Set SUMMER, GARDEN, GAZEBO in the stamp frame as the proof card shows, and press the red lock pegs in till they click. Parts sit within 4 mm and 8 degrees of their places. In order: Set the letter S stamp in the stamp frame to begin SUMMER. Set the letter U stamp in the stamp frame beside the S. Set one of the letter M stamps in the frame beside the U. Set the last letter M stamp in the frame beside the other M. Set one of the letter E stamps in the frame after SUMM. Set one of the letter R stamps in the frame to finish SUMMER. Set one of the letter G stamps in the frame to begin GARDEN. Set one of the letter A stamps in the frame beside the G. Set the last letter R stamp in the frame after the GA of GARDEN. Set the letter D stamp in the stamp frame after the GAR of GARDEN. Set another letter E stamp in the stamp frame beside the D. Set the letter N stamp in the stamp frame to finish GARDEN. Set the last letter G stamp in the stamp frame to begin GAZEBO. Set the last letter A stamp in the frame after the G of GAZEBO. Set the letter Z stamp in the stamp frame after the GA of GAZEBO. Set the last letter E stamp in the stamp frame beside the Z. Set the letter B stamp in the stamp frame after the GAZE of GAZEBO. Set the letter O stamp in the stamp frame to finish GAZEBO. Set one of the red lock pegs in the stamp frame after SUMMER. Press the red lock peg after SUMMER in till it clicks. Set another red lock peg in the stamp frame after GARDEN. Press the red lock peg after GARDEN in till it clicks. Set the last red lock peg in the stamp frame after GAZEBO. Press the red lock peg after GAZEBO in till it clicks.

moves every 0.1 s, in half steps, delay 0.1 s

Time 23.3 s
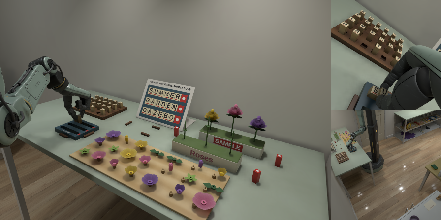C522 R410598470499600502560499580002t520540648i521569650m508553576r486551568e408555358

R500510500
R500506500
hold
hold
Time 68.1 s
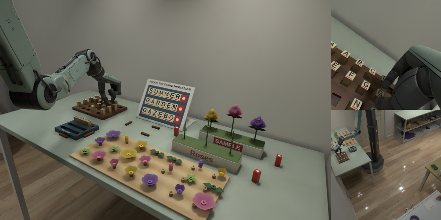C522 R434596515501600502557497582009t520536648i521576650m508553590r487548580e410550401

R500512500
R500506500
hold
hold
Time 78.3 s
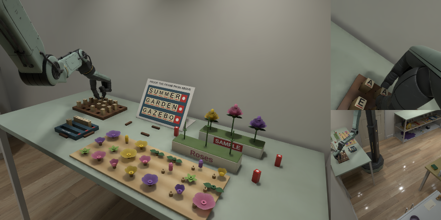C522 R416599538502600502558497582004t520539649i522572651m508552590r487549580e404538423

Rt500505499i500493498m500500498r500500499
Rt501511497i501489496m500499496r500500496
Rt502515495i502486495
Rm500500496r500500496
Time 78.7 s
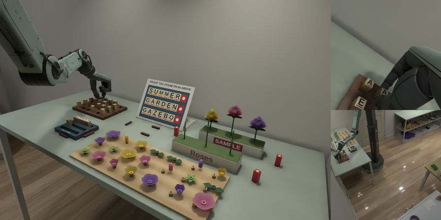C522 R416599538502600502558497582002t519540648i521570650m508551586r487549577e404538423

R500496500t502515496i503486496m500500496r500500497
R500490500m500500496r500500497
R500480500i502486495m500500496r500500497
R501474498m500500496r500501497
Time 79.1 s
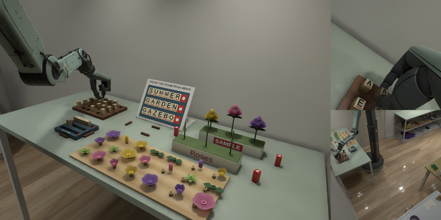C522 R416597538502600502558497582001t520541648i522570651m508552581r487549573e404538423

R500466500
R500462500m500501497r500501497
R500466500
R500478500
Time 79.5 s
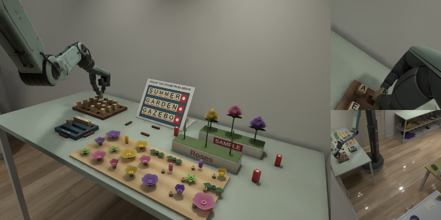C522 R416589538502600502558497582002t520541649i521570650m509553577r487550569e404538423

R500490500m500501498r500501498
hold
hold
R500490487504500500500
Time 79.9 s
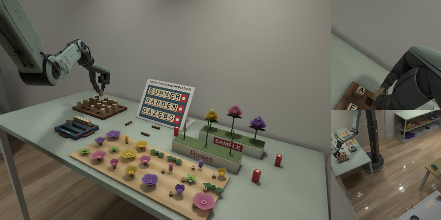C522 R416588538502600502558497582002t520541649i521570650m509554576r487551567e404538423

R496480470507500499500
R493478448507502499500
R492482428
R489488409503502499500
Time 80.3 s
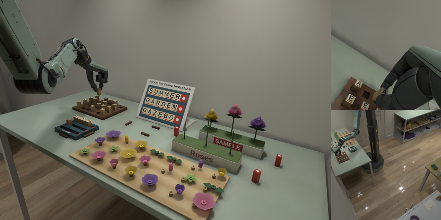C522 R415584530502600507558493581002t520541649i521570650m509554576r487551567e404543416

R487492395501502498500
R488496389
R487500386496502498500
R488502384
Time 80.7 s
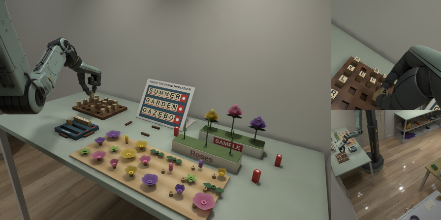C522 R412582503504600508559492580002t520541649i521570650m509554576r487551567e404553390

R487504386
R487508386496500500500
R488510389494498499500
R489516400
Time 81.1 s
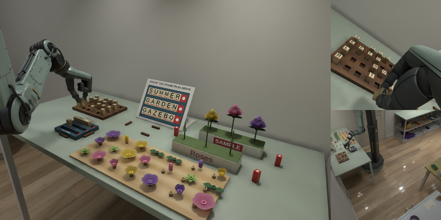C522 R410583482504600507559492580002t520541649i521570650m509554576r487551567e405555373

R489524414495498502500
R489532433494498504500
R490538451494498504500
R493538472
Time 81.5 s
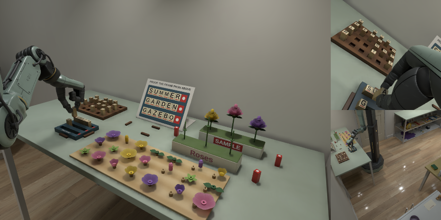C522 R407590463502600503558496581002t520541649i521570650m509554576r487551567e410555352

R495532487497498503500
R498518495
R500506500500500500500
R500500500
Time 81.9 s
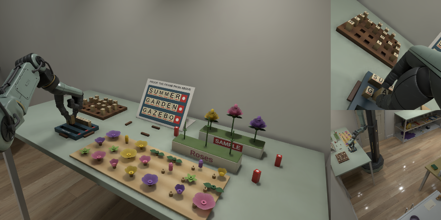C522 R406594461501600502557497582002t520541649i521570650m509554576r487551567e410554350

hold
hold
R497502503499502502500
R495504506497504505500
R495506506497506505500
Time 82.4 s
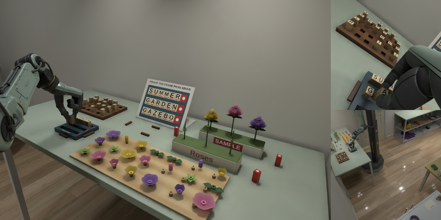C522 R406594462500600502558498581002t520541649i521570650m509554576r487551567e410554351

R497510503
R498510499
R500510500
R500510500
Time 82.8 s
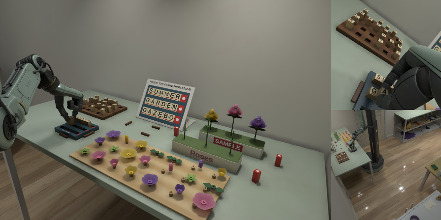C522 R405596462499600501560500580002t520541649i521570650m509554576r487551567e410555352

R499512502
R500512500
R500512500
R498510499
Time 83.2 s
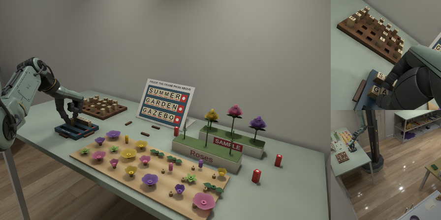C522 R405599462499600501560500580002t520541649i521570650m509554576r487551567e410555352

R498508499
R500504500
hold
hold
Rt501507498i501493498
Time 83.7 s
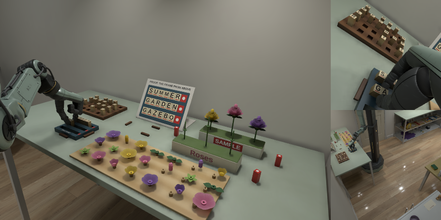C522 R405600462499600501560500580002t519541649i521570650m509554576r487551567e410554352

R499500497t501500500i500499500
Rt500499500i500501500
R499500497
R499498497t500499500i500500499
R498496499t500499500i500501500
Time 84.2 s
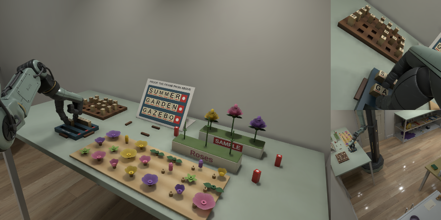C522 R405600462499600501560500580005t519539649i521572650m509554576r487551567e410554351

R500490500t500496500i499503500
R500482500t500497500i499503500
R500476500m500500501r500499501
R499470502m500499506r500498506
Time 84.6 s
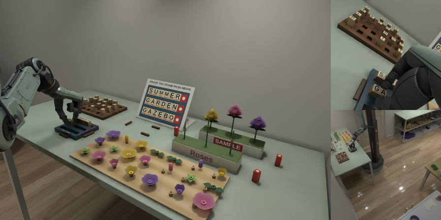C522 R405598462499600501560500580009t519536649i521575650m509554576r487551567e410554351

R496466518m500499505r500497508
R493468539503500499500m499499509r500498507
R488474563m499500505r500500506
R484482583503500499500m500501505
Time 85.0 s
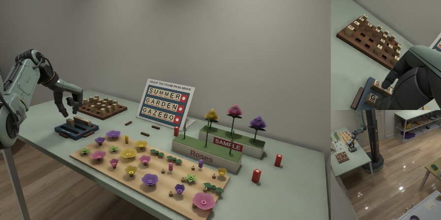C522 R404590467499600502560499580009t519536649i521576650m508552584r487548576e408555361

R480488596503498499500m500500503r500500503
R479492603503498499500m500500503
R479496603505498498500m500500502r500500501
R480498601m500500502
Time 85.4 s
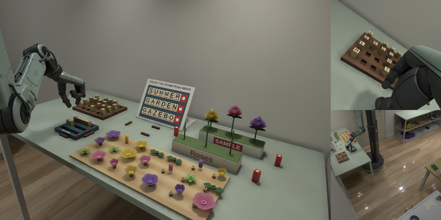C522 R400588486500600503559498580009t519536649i521576650m508552588r487548579e404555376

R481502593503498499500
R484504583
R487510567
R490512555500498500500
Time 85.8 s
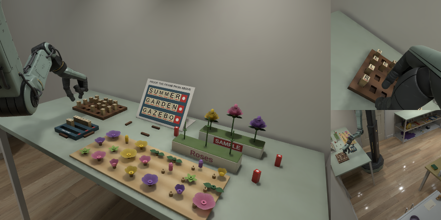C522 R396589507501600504558496581009t519536649i521576650m508552589r487548580e400551395

R493516539498498499500
R495518524496500498500
R498514510
hold
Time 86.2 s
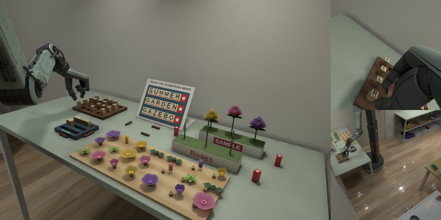C522 R394592516501600502558498582009t519536649i521576650m508552589r487548580e398548404

hold
hold
R497508501
R494516504
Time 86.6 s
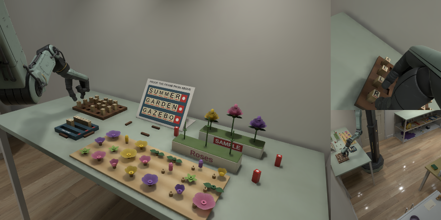C522 R394592516501600502558497582009t519536649i521576650m508552589r487548580e398548405

R493520506
R494522504
R497518501
R500512500
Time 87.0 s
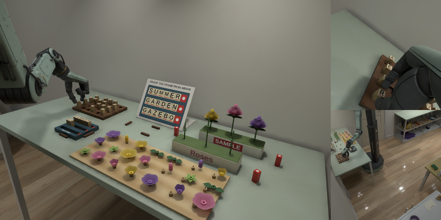C522 R392597517501600502558498582009t519536649i521576650m508552589r487548580e397548405

hold
hold
R500500500
hold
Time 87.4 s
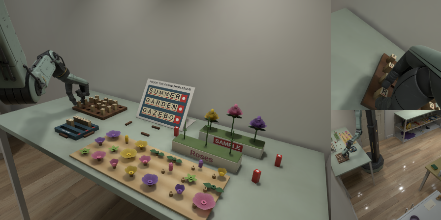C522 R392598517501600502558497582009t519536649i521576650m508552589r487548580e397548405

Rt500502500i500498500
Rt500505500i501494500
hold
Rt500505500i501494500
Rt500502499i500497499
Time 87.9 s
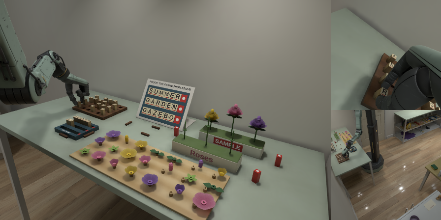C522 R392599517501600502558497582004t519539649i521572651m508552589r487548580e397548405

Rt501507498i501492497m500500498r500500498
Rt501513496i502487495m500500496r500500496
Rt502515495i503486495
Rm500500496r500500496
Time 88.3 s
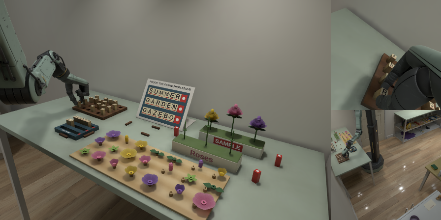C522 R392598517501600502558497582002t519540649i521570650m508552587r487548578e397548405

R500494500m500500496r500500497
R500488500t502514496m500500496r500500497
R500482500i501486495m500500496r500501497
R499476497
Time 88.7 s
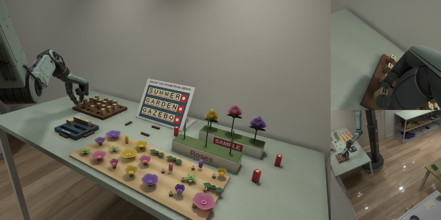C522 R392597517501600502558497582001t519541648i523570650m508552582r487548573e397548405

R500466500m500500496r500501497
R500460500
R500468500m500501497r500501497
R500480500
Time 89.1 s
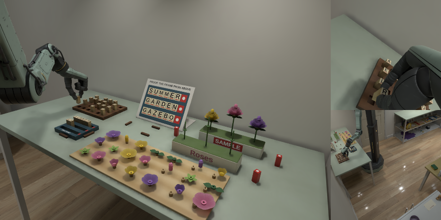C522 R392589517501600503558497582002t519540648i521570650m508553577r487550569e397547406

R500490500
Rr500502499
hold
hold
R506488483503500499500
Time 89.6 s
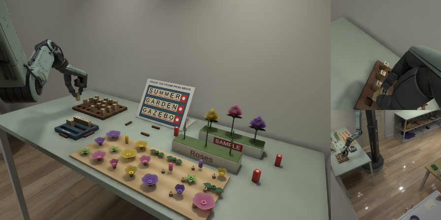C522 R392588517501600502558497582002t519540648i521570650m508554576r487552567e397547406

R511478461506498501500
R520480437506498501500
R527486418
R534490399501500498500
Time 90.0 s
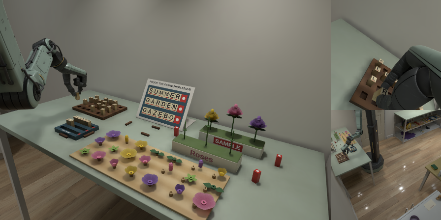C522 R396584507501600506557494582002t519540648i521570650m508554576r487552567e400552393

R537496387499502497500
R540500380497502497500
R540502380497502497500
R537510387497500497500
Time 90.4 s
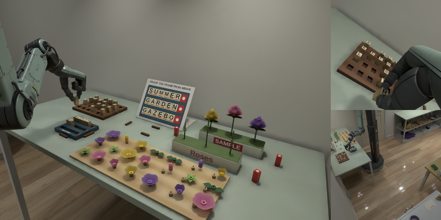C522 R403583486503600506557493582002t519540648i521570650m508554576r487552567e405555375

R531518400495500497500
R522530420494500499500
R513538442495500502500
R505540465496500505500
